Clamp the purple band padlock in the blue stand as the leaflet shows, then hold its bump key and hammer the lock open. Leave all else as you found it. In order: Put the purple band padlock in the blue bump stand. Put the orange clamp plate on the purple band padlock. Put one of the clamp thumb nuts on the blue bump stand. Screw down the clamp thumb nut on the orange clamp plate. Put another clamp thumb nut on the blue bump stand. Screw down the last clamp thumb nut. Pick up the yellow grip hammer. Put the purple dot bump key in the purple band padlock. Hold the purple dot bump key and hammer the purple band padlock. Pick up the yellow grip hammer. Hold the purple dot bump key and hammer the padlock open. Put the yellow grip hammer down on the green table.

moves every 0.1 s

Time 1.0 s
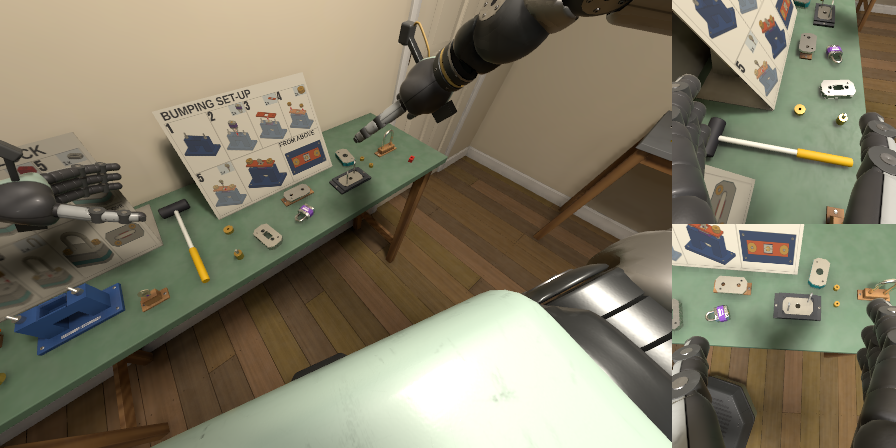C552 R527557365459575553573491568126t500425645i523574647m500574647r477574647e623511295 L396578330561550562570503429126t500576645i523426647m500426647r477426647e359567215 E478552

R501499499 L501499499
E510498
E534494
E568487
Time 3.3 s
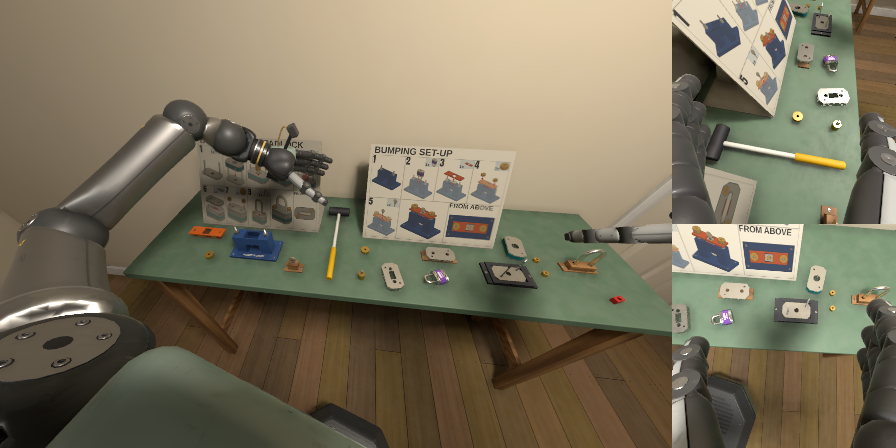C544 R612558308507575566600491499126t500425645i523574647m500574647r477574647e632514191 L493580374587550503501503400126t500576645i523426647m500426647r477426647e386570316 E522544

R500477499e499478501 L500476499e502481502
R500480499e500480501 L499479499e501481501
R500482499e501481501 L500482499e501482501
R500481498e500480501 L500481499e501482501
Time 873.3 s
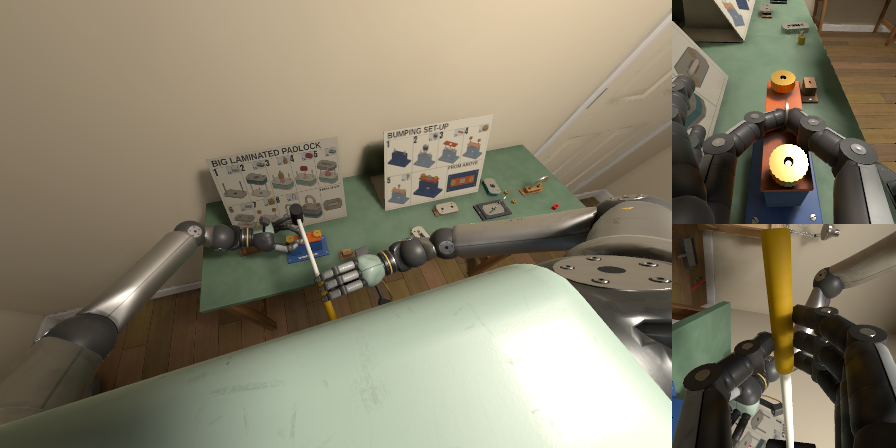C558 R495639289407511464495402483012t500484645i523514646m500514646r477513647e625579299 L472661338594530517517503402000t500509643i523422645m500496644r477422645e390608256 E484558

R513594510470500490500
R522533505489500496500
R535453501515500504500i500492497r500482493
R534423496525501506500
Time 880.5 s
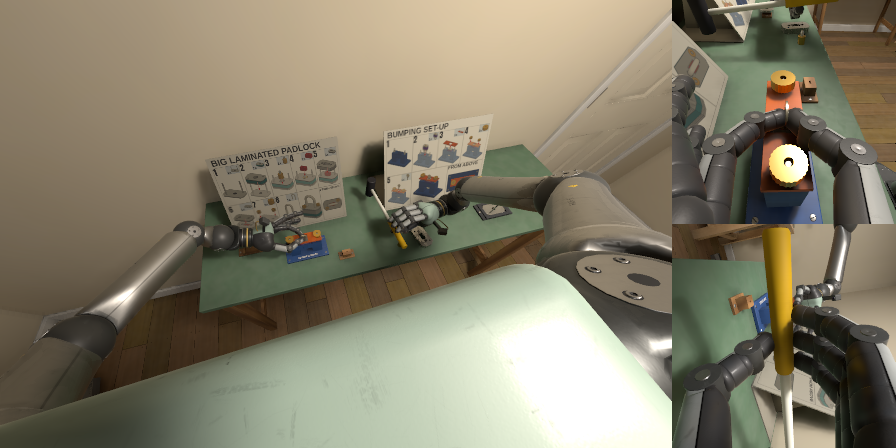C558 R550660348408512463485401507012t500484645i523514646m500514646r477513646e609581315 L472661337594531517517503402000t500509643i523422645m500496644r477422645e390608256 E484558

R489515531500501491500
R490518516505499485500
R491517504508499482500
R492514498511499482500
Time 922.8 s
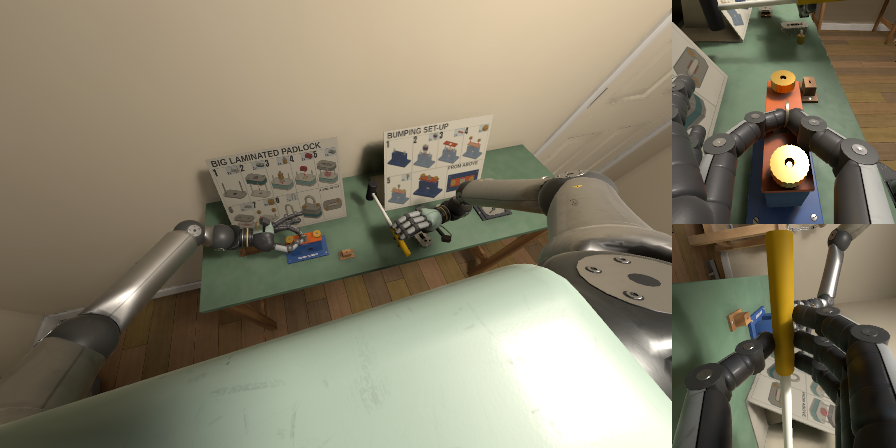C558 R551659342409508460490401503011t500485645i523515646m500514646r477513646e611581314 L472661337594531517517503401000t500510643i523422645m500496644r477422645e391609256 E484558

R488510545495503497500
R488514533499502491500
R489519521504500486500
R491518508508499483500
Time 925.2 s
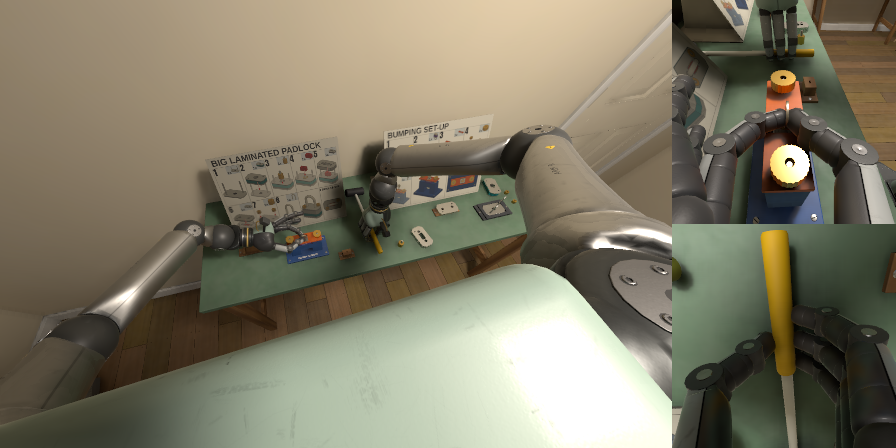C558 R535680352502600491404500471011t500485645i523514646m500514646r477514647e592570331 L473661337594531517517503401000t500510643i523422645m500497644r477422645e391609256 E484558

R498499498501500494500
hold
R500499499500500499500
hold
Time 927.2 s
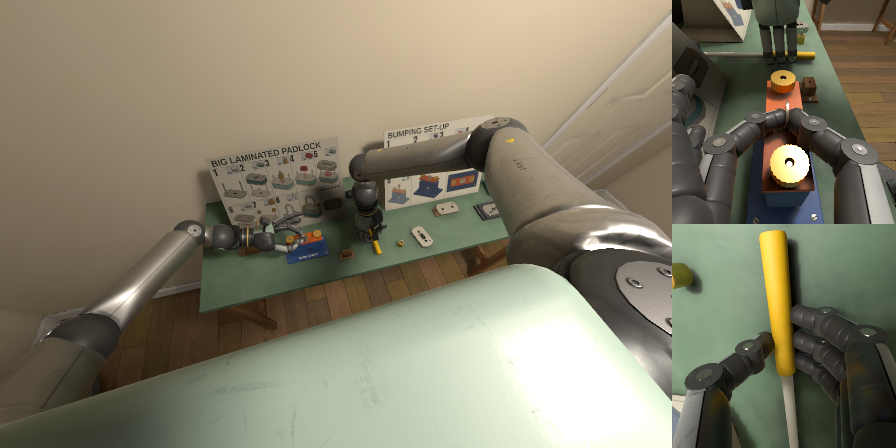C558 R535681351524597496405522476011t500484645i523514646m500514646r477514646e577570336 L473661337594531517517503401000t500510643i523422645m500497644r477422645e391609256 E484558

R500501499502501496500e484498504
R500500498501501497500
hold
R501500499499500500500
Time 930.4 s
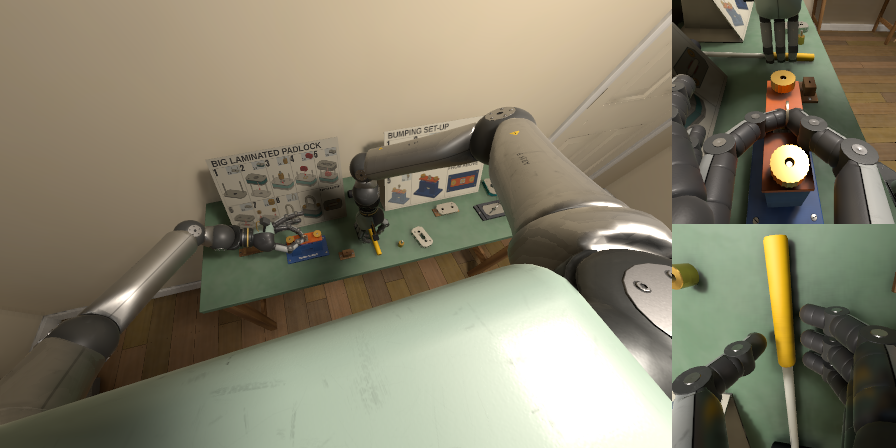C558 R535679351520598498405519477027t500477644i523521646m500521647r477523646e578566337 L473661337594531517517503401000t500510643i523422645m500497644r477422645e391609256 E484558

R502500499503499509500t500502500i500498500m500498500r500499500
R502500498503499509500t500499501i500501500m500501500
R502501498503499509500i500501500m500501500
R502501499502499508500
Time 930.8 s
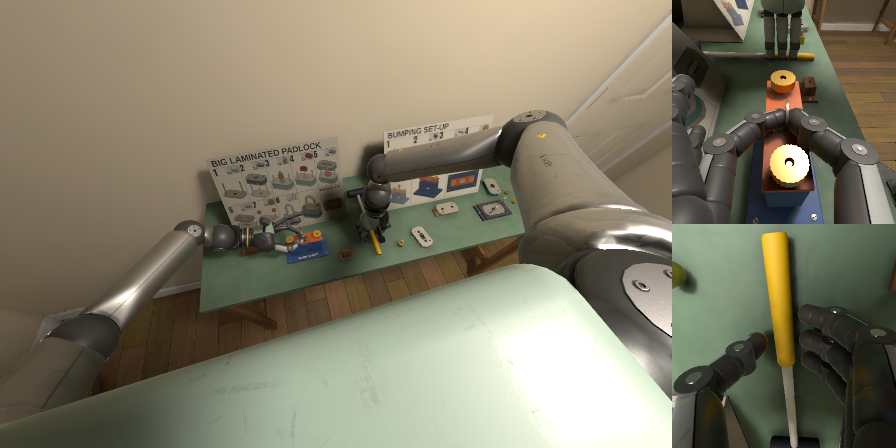C558 R535680351507600502403508476026t500477645i523521646m500521646r477522646e589565334 L473661337594531517517503401000t500510643i523422645m500497644r477422645e391609256 E484558

R502500499502499507500
R501501499502499505500
R501505498501500503500
R501508498500500502500
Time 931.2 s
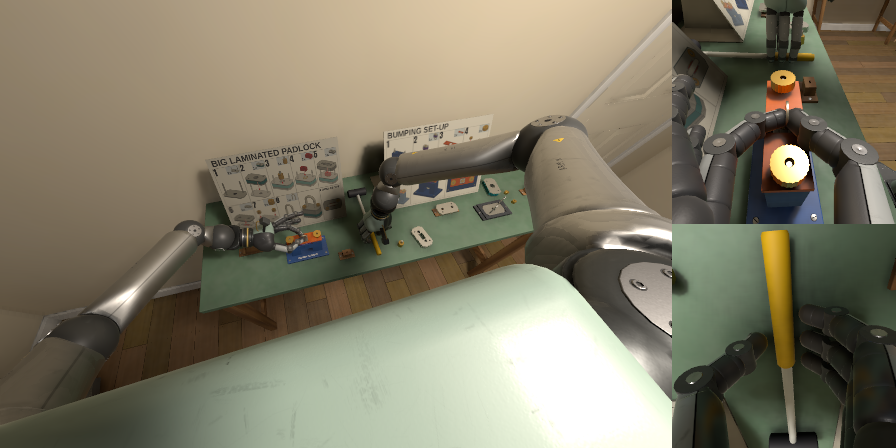C558 R535681351500600504403501476027t500476645i523521646m500521646r477522646e594566331 L472661337594531517517503401000t500510643i523422645m500497644r477422645e391609256 E484558

R500505499
hold
hold
Rt500504500i500497500m500497500r500497500
Rt500505500i500496500m500495500r500495500
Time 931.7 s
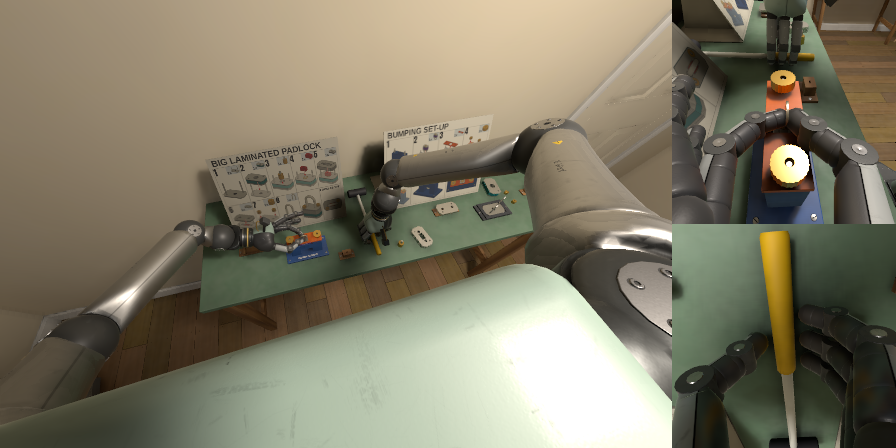C558 R536682351499600504403500475024t500478645i523520646m500520647r477520646e595567331 L472661337594531517517503401000t500510643i523422645m500497644r477422645e391609256 E484558

Rt500505500
Rt500505500i500496500m500495500r500495500
Rt500505500i500496500m500495500r500495500
Rt500505500i500496500m500495500r500495500
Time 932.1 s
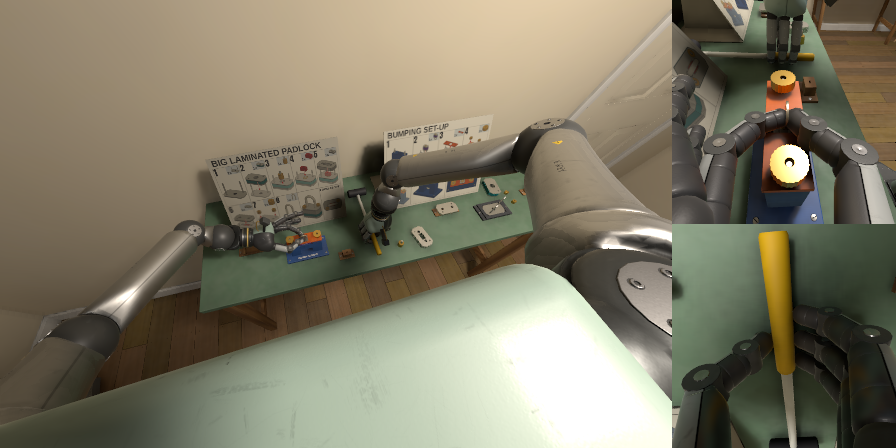C558 R536682351499600504403500475015t500482645i523516646m500515647r477515647e595567331 L472661337594531517517503401000t500510643i523422645m500497644r477422645e391609256 E484558

Rt500500499i500496500m500500499r500501500
Rt500502499i500501500m500499499r500499499
Rt500510496i500497499m500495498r500495498
Rt500519492i500493497m500490497r500490497
Rt500524489i500489496m500487496r500487496
Rm500487495
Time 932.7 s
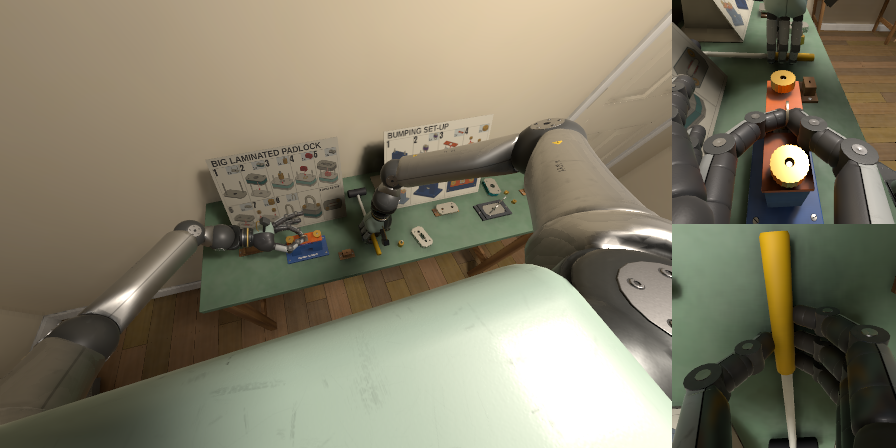C558 R535682351499600504403500475012t500484644i523515646m500514646r477514646e595567331 L473661337594531517517503401000t500510643i523422645m500497644r477422645e391609256 E484558

Ri500489496r500488495
hold
Rr500487495
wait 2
R501498499499500503500
R501496500498500507500
R502496501498500510500
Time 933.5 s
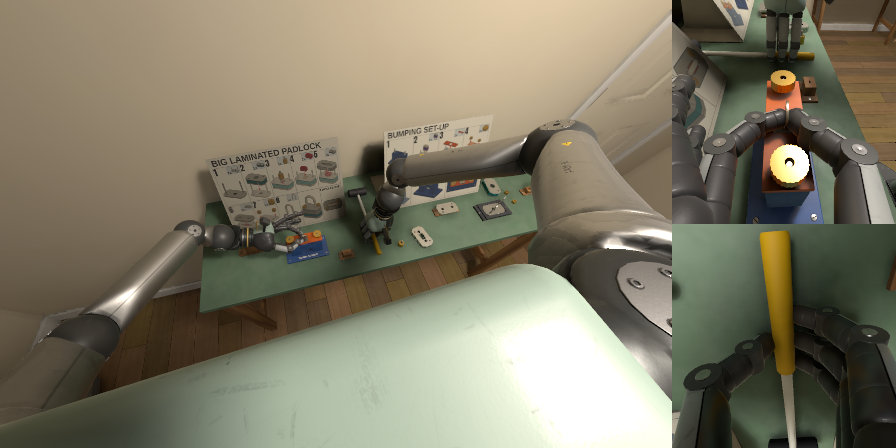C558 R536682351492600502403493475012t500484644i523515646m500514646r477514646e598566329 L473661337594531517517503401000t500510643i523422645m500497644r477422645e391609256 E484558

R503496501498499513500
R505496500497499516500
R506496500497500518500
R506496501497500519500
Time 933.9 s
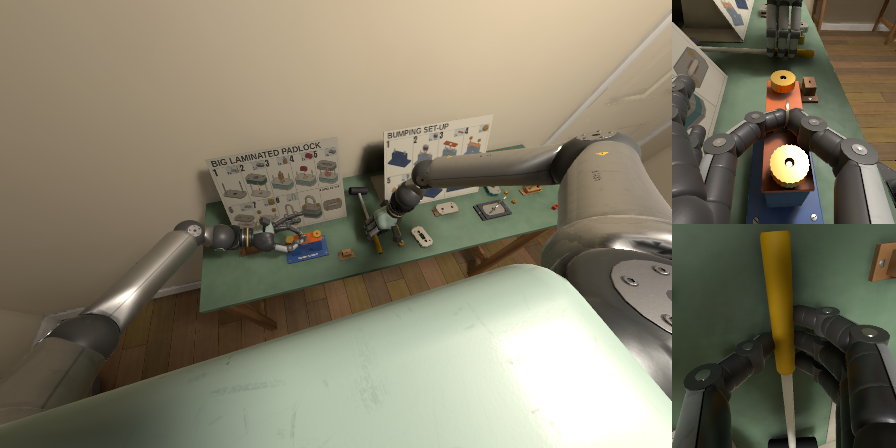C558 R537681352469595497408469476012t500484644i523515646m500514646r477514646e609566322 L472661337594531517517503401000t500510643i523422645m500497644r477422645e391609256 E484558

R506496501496499520500
R507496501496499520500
R507496501496499519500
R507495501495499519500
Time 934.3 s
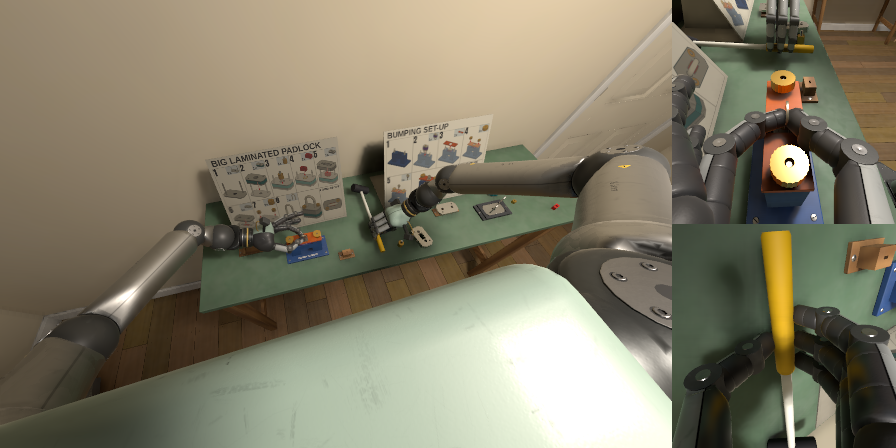C558 R539679353443582491421443477012t500484644i523515646m500514646r477514646e616567315 L472661337594531517517503401000t500510643i523422645m500497644r477422645e391609256 E484558

R507494500494499519500
R507493500493500519500e499508498
R506493501492500519500e494510502
R506492501491500518500
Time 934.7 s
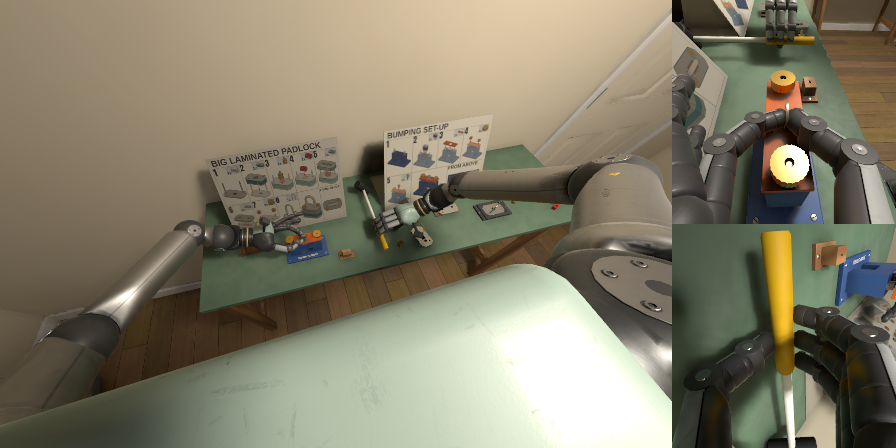C558 R542676353423561482441421485012t500484644i523515646m500514646r477514646e616571313 L472661337594531517517503401000t500510643i523422645m500497644r477422645e391609256 E484558

R506492500491500517500
R506491500491501518500
R506489501490501517500
R505488501489501517500
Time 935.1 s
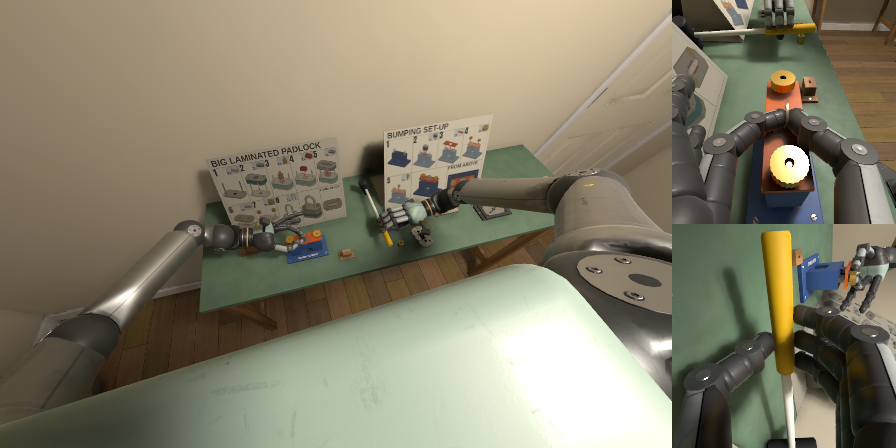C558 R544671354410537476463407498012t500484644i523515646m500514646r477514646e613579313 L472661337594531517517503401000t500510643i523422645m500497644r477422645e391609256 E484558

R505488501490502517500
R505486500490502517500
R505483498491502517500
R505478489495501516500
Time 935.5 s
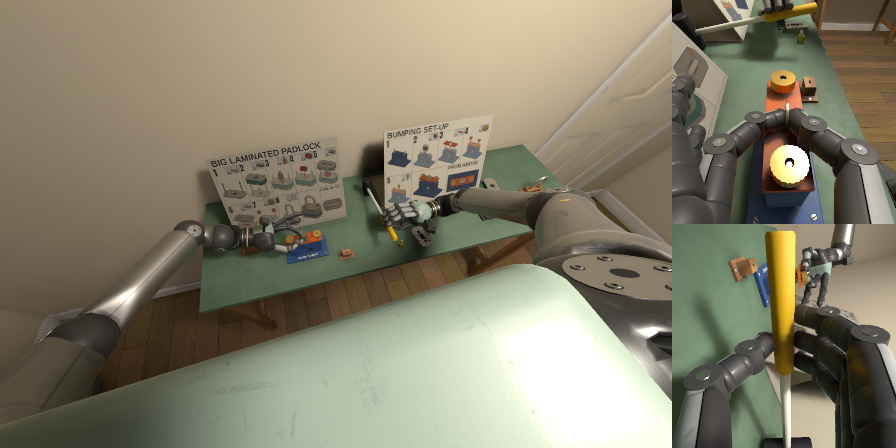C558 R547665354404509475487402513012t500484644i523515646m500514646r477513646e608589311 L472661337594531517517503401000t500510643i523422645m500497644r477422645e391609256 E484558

R505474477499501513500
R504474466502499508500t500521490i500487495r500489495
R504477459504497505500
R503480460506497503500
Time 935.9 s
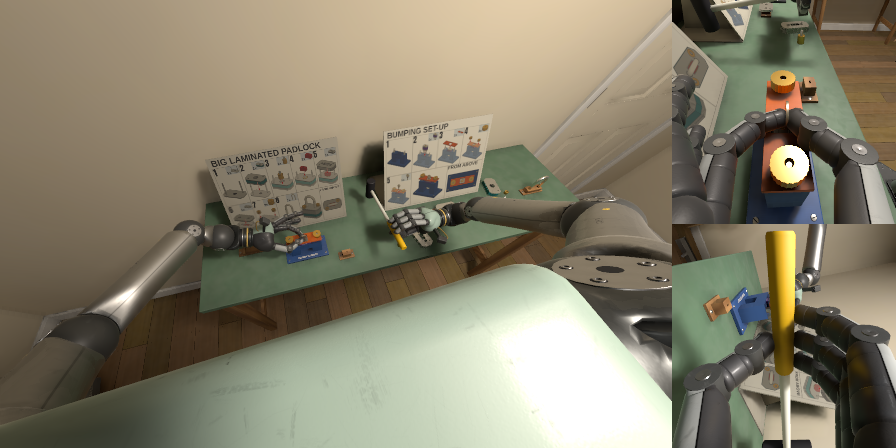C558 R548654340404499473498401510012t500484644i523515646m500514646r477513646e619585303 L472661337594531517517503401000t500510643i523422645m500497644r477422645e391609256 E484558

R502482462506497502500
R501483467505498501500
R501485470504498501500
R502487474504498501500
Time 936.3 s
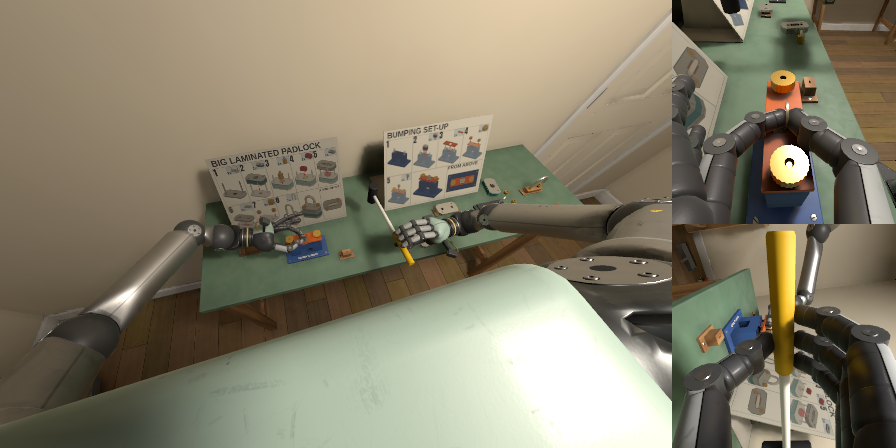C558 R549648326404500471499400504012t500484644i523515646m500514646r477513646e628576295 L472661337594531517517503401000t500510643i523422645m500497644r477422645e391609256 E484558

R501490478503498501500
R500491483503498501500
R500493486
R500496492
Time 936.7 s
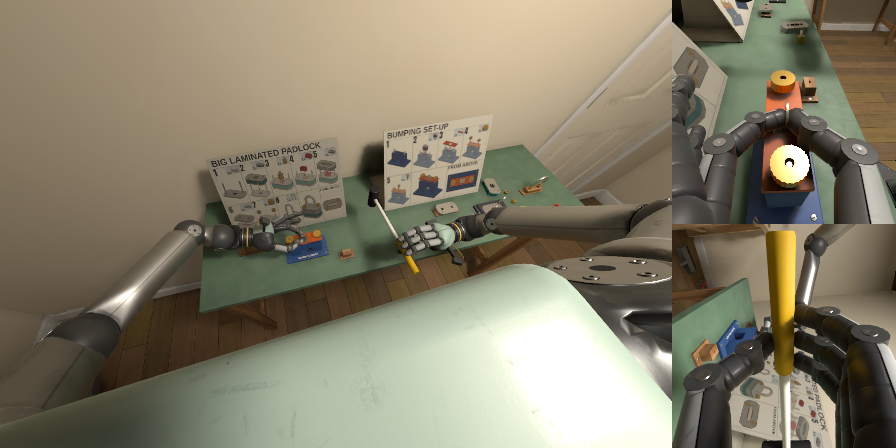C558 R550645320405500469500400501012t500484644i523515646m500514646r477513646e631571293 L472661337594531517517503401000t500510643i523422645m500497644r477422645e391609256 E484558

R500498496501500501500
hold
hold
hold
hold
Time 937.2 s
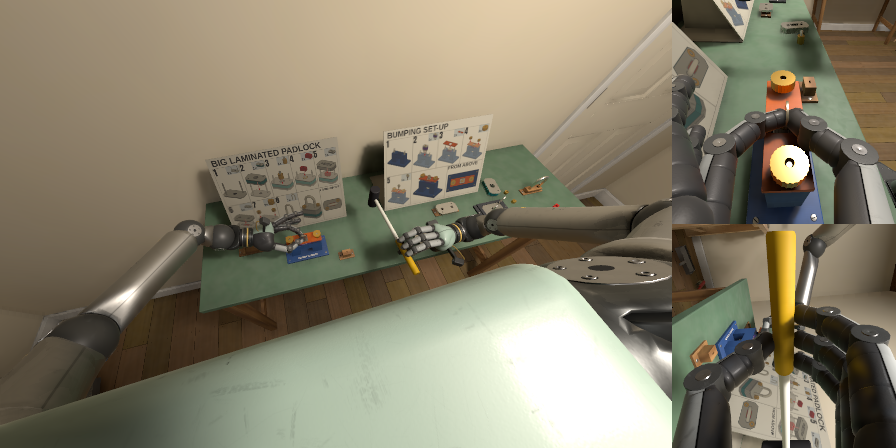C558 R550645319405499469501400501012t500484644i523515646m500514646r477513646e631571292 L472661337594531517517503401000t500510643i523422645m500497644r477422645e391609256 E484558

R491498493502500500500
R482498488503499500500
R474498483503499500500
R469497480503499500500
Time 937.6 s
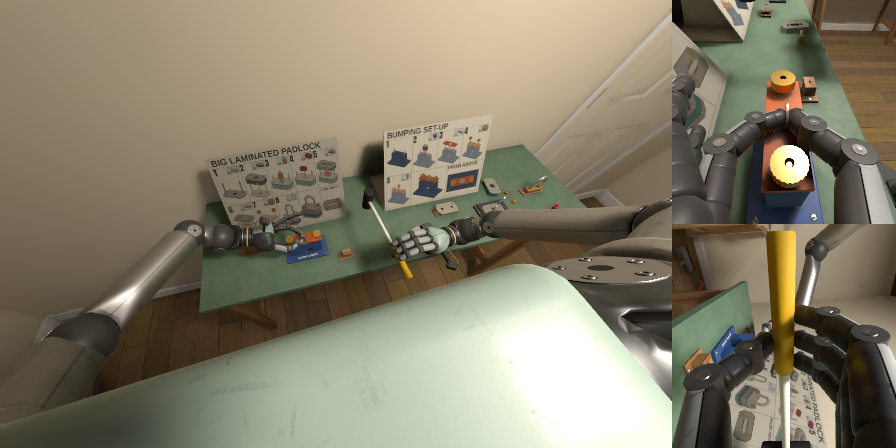C558 R543645315405500468500400498012t500484644i523515646m500514646r477513646e631571292 L472661337594531517517503401000t500510643i523422645m500497644r477422645e391609256 E484558

R464496476504499500500
R459496473504499500500
R457496472504499500500
R458495473504500500500
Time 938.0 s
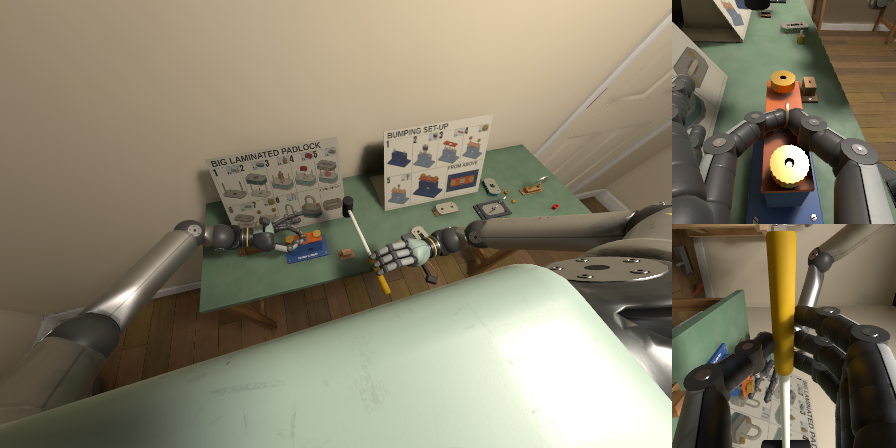C558 R527643305406502466501400493012t500484644i523515646m500514646r477513646e631573292 L472661338594531517517503401000t500510643i523422645m500497644r477422645e391609256 E484558

R459495472504500500500
R462495474504500500500e492511507
R464497478503499500500
R467500483503500500500
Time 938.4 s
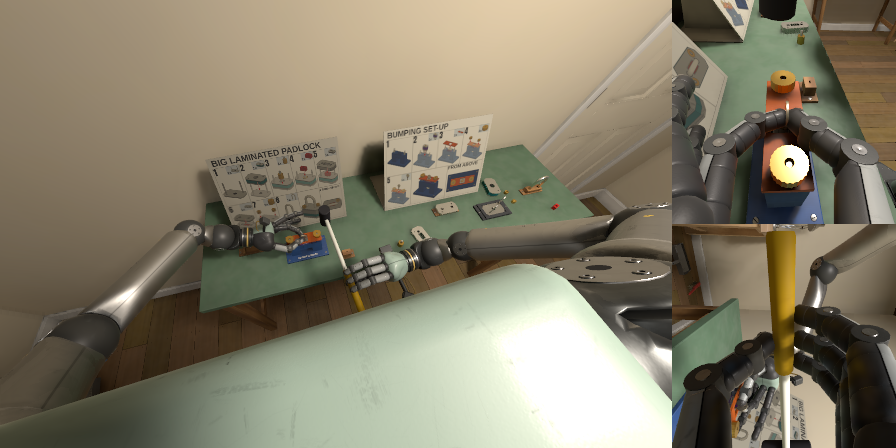C558 R510642295406503466501401489012t500484644i523515646m500514646r477513646e628578294 L472661338594531517517503401000t500510643i523422645m500497644r477422645e391609256 E484558

R471502488
R476503492501500500500
R480503494
R485503495
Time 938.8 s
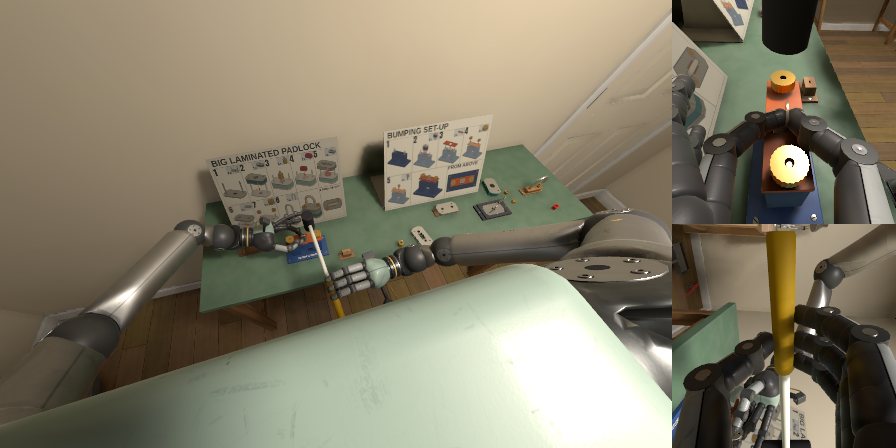C558 R499643291406503466501401488012t500484644i523515646m500514646r477513646e623585296 L472661338594531517517503401000t500510643i523422645m500497644r477422645e391609256 E484558

R492501496i500486494m500488496r500490496
R498500498
hold
hold
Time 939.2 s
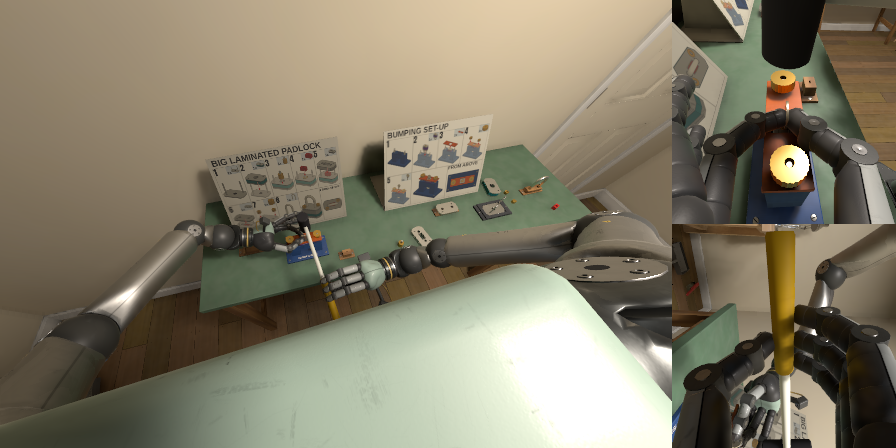C558 R497644290406504466501401488012t500484645i523515646m500514646r477513646e622587297 L472661338594531517517503401000t500510643i523422645m500497644r477422645e391609256 E484558

R503474495509500503500
R504445491518500507500
R493419495526500510500
R483412499529500510500
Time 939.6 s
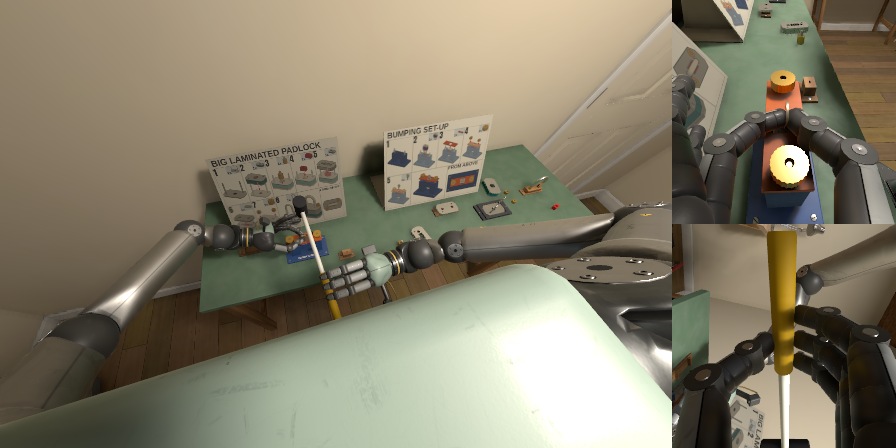C558 R496623289406503467509407465012t500484645i523515646m500514646r477513646e628576295 L472661338594531517517503401000t500510643i523422645m500496644r477422645e391609256 E484558

R488473496509499503500
R498546494485499496500e487525507
R507591500471500491500i500489495r500487495e478542507
R512604506467500489500e472549505
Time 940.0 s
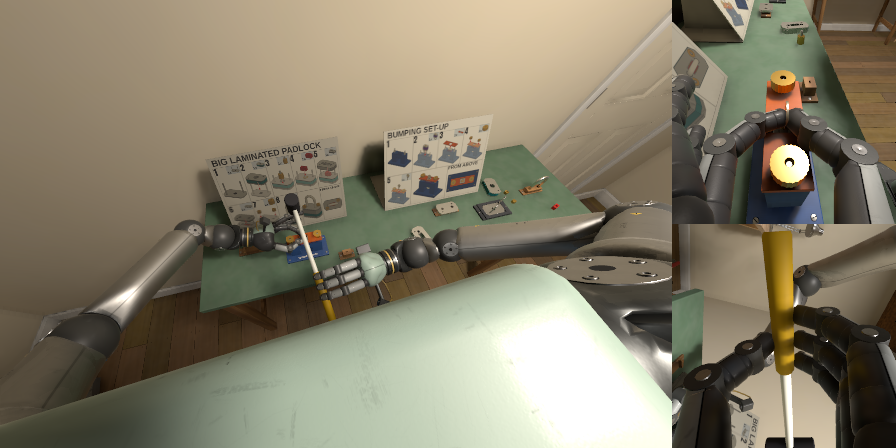C558 R494632289406503466506403475012t500484645i523515645m500514646r477513646e625582297 L472661338594531517517503401000t500510643i523422645m500497644r477422645e391609256 E484558

R516593507470500490500e473544501
R523519503493500497500i500486495r500490496e503498497
R527450497516501504500i500489496r500486494 L500499498500502500500
R507455493 L501500499500509500500
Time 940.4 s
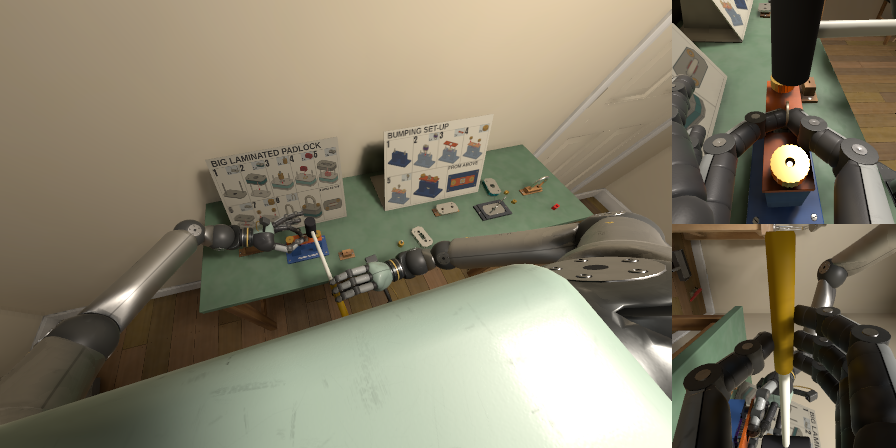C558 R504644290406502466502401488012t500484645i523515646m500514646r477512646e626583295 L472661337594531516516503401000t500510643i523422645m500497644r477422645e391608257 E484558

R482495492502500500500i500486494r500490496 L501500501500515500500
R480509496 L500499501500512500500
R492504499499500500500 L500499500
R499500498
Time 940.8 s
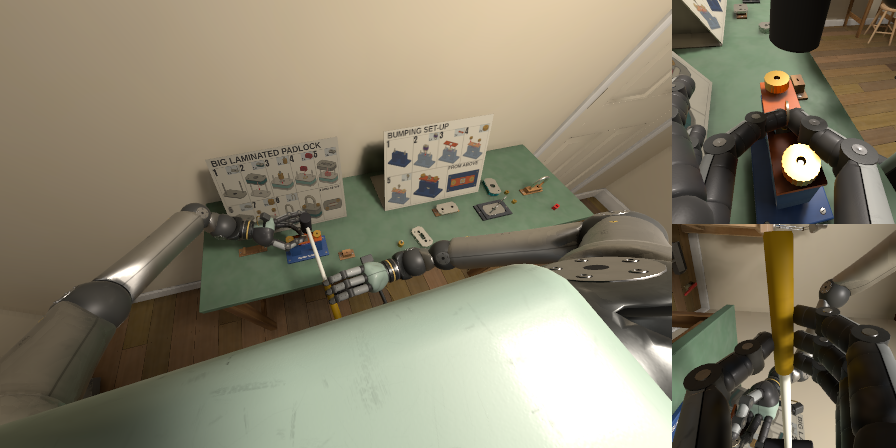C558 R498643288406503466502401487012t500484645i523515646m500514646r477513646e624586295 L472661338595530502501503400000t500510643i523422645m500497643r477422645e395602269 E484558

hold
L500499498500500500500
L500499499500498500500
L500499500500496500500
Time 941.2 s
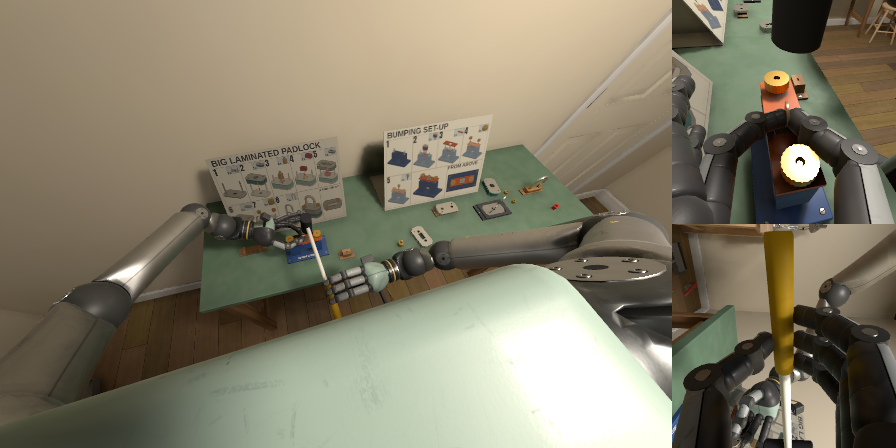C558 R498643288406503466502401488012t500484645i523515646m500514646r477513646e623586296 L472661338595531503502503400000t500510643i523422645m500497643r477422645e394603268 E484558

L499499500500496500500
hold
hold
hold
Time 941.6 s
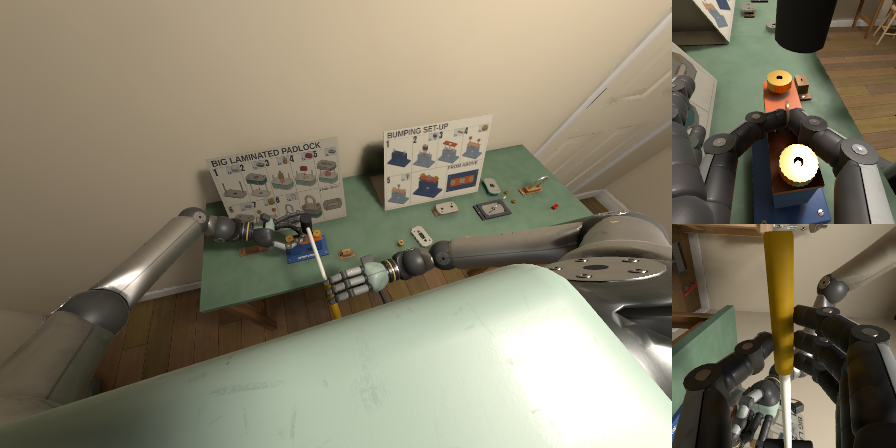C558 R498643289406503466502401487012t500484645i523515646m500514646r477513646e623586296 L472661339595531506506503400000t500510644i523422645m500497643r477422645e393604266 E484558

L501500496500488500500
L502501493500476500500e482524434
L500499491501477500500t500481491m500524484e484516441
L500499494500488499500e494507471
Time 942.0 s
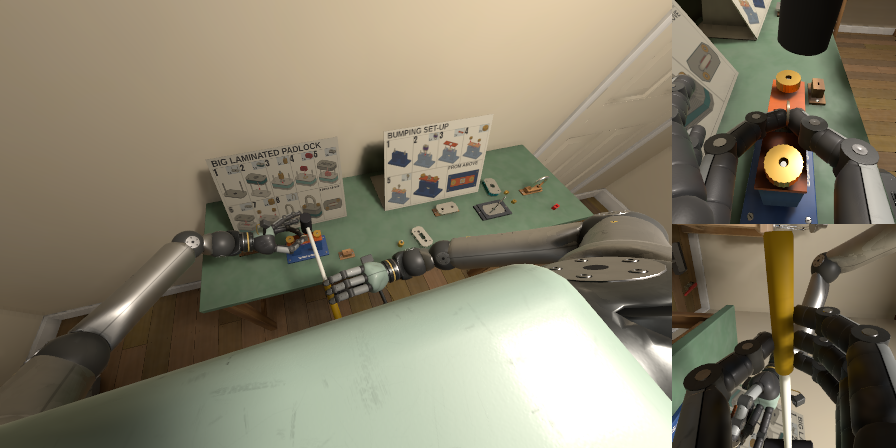C558 R499643289406503466501401487012t500484645i523515646m500514646r477513646e624586296 L473661338590531529530504405000t500510643i523422645m500496644r477422645e388611247 E484558

L501500497500496499500t500483491m500527482e499502492
Le499500498
hold
hold
